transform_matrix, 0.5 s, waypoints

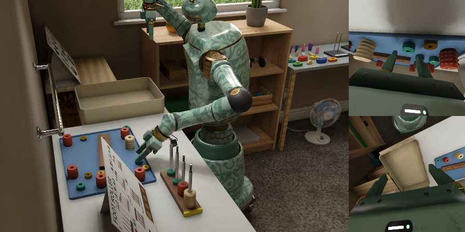R 351 -102 411, 1 0 -100, -1 100 0, 110. L 458 431 47, 67 -7 -74, 10 99 0, 50. Base. Camera 522 1743 933, -14 -87 -47, -99 16 1
right matrix: -1.000 -0.008 0.007 0.351 -0.008 1.000 -0.005 -0.102 -0.007 -0.005 -1.000 0.411; gripper: 0.110
left matrix: -0.739 0.104 0.665 0.458 0.076 0.995 -0.071 0.431 -0.669 -0.002 -0.743 0.047; gripper: 0.050
base: 0.000 0.000 0.000

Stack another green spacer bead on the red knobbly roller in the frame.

right matrix: -1.000 -0.008 0.007 0.351 -0.008 1.000 -0.005 -0.101 -0.007 -0.005 -1.000 0.411
left matrix: -0.738 0.106 0.667 0.458 0.077 0.994 -0.074 0.431 -0.671 -0.004 -0.742 0.023
